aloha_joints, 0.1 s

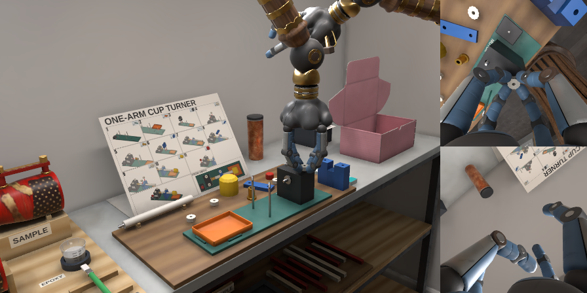R joints 83 52 -103 133 22 -61 37, 679 -241 389, 79 21 -58, 56 15 82, 18, tips 0 34 122, 71 16 184, 0 72 179, -77 0 179. L joints -10 97 -147 102 84 -33 -167, 477 -84 128, 0 1 -100, -15 -99 -1, 20, tips 0 20 178, 19 1 177, 0 -19 178, -20 0 178. Torso joints 563. Base. Camera -145 686 515, 74 -59 -32, -63 -77 -5
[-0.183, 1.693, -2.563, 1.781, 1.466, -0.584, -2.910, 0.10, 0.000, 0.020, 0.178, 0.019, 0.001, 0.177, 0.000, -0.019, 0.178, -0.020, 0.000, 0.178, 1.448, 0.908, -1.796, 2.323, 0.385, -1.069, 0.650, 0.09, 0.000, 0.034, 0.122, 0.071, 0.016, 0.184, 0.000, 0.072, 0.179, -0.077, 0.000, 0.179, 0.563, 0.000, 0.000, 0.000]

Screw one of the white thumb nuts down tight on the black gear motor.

[-0.175, 1.695, -2.553, 1.785, 1.473, -0.594, -2.894, 0.03, 0.000, 0.017, 0.178, 0.016, 0.001, 0.176, 0.000, -0.016, 0.177, -0.016, 0.000, 0.177, 1.444, 0.911, -1.789, 2.326, 0.391, -1.075, 0.652, 0.09, 0.000, 0.035, 0.121, 0.071, 0.016, 0.184, 0.000, 0.072, 0.179, -0.077, -0.001, 0.179, 0.560, 0.000, 0.000, 0.000]
